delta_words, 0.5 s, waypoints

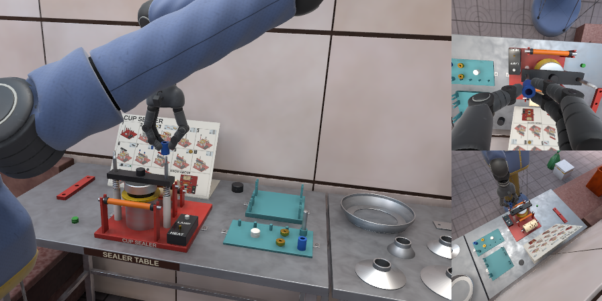R -163 358 1112, 0 100 1, -97 0 22, 13, tips 0 -18 176, 15 17 178, -15 18 177. Base. Camera 659, 1 32 95, 100 -4 0

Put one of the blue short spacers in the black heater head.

R down 25 away 5 tipaway 0 close 13t500511496i500492497m500492497 B500500500
